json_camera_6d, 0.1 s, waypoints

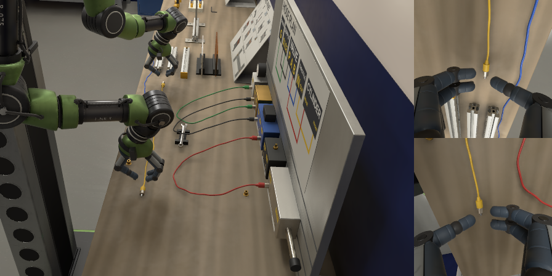R -180 114 1162, 7 81 58, 100 -4 -7, 22, tips 0 -20 130, 12 19 131, -12 18 130. L -176 -252 1677, 6 82 57, -100 4 5, 21, tips 0 20 129, 12 -19 130, -12 -19 130. Base. Camera 826, 5 -81 -58
{"right": {"position": [-0.180, 0.114, 1.162], "rotation": [0.034, -0.584, 0.811, 0.997, -0.037, -0.068], "gripper": 0.022, "thumb": [0.000, -0.020, 0.130], "index": [0.012, 0.019, 0.131], "middle": [-0.012, 0.018, 0.130]}, "left": {"position": [-0.176, -0.252, 1.677], "rotation": [-0.017, 0.571, -0.821, -0.998, 0.043, 0.050], "gripper": 0.021, "thumb": [0.000, 0.020, 0.129], "index": [0.012, -0.019, 0.130], "middle": [-0.012, -0.019, 0.130]}, "base": [0.000, 0.000, 0.000]}

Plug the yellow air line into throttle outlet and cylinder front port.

{"right": {"position": [-0.187, 0.115, 1.161], "rotation": [0.057, -0.577, 0.815, 0.997, -0.012, -0.078], "gripper": 0.022, "thumb": [0.000, -0.021, 0.130], "index": [0.012, 0.020, 0.131], "middle": [-0.012, 0.019, 0.131]}, "left": {"position": [-0.186, -0.253, 1.681], "rotation": [0.013, 0.577, -0.817, -0.999, 0.049, 0.019], "gripper": 0.021, "thumb": [0.000, 0.021, 0.130], "index": [0.012, -0.020, 0.131], "middle": [-0.012, -0.019, 0.131]}, "base": [0.000, 0.000, 0.000]}
